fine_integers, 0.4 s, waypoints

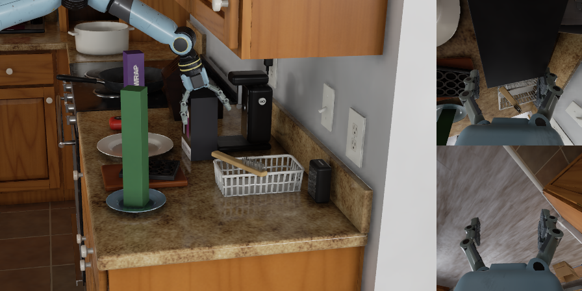R 516 -241 862, 0 0 -100, 0 100 0, 104. L 508 715 1057, 22 21 -95, 67 67 31, 104. Camera 1584 -949 1676, -50 80 -34, 85 53 2
51567,-24111,86158,0,-31407,-3,10400,50792,71502,105674,11453,27586,4287,10400

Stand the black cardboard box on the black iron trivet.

51559,-24112,86169,1,-31413,3,10400,47792,74469,105658,11496,27648,4352,10400
